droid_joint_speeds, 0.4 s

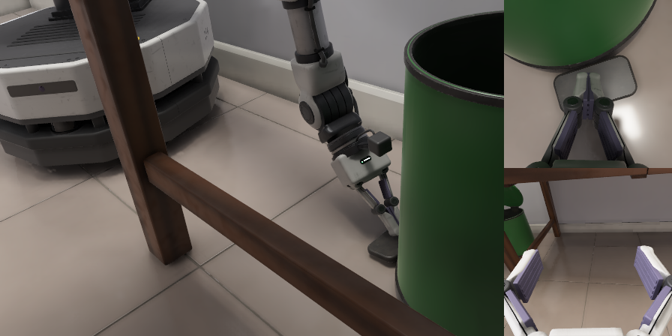R joints 154 53 102 59 -48 52, 602 -350 606, 61 79 -7, 79 -61 -5, 96. L joints 80 36 75 -3 36 -5, 514 626 34, 53 43 -73, 47 -87 -18, 0. Torso joints 73. Camera 1116 520 544, -83 -14 -54, -8 99 -13

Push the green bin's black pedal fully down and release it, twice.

[0.00, 0.01, 0.00, -0.01, 0.00, 0.00, 0.00, 0.16, 0.08, 0.17, 0.00, 0.03, -0.13, 1.00, 0.001]
